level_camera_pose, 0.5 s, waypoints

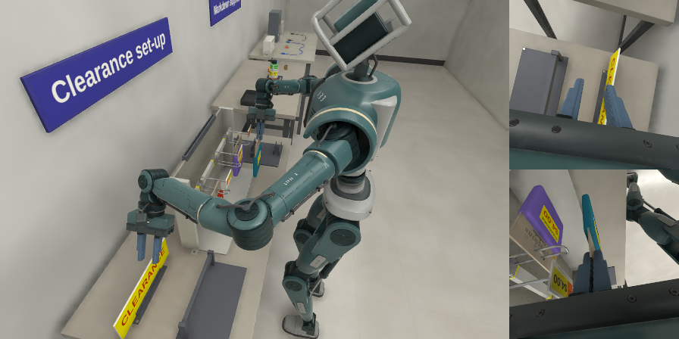R 39 636 1034, -7 91 -40, 98 -1 -20, 2. L -264 659 449, -10 86 -49, -98 0 20, 30. Base. Camera 900, 2 62 79, 100 -3 0
R510659508493591460598499480002 L434665362490586451402500520030 B500500500

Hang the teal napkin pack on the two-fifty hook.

R502664480492591460598499480003
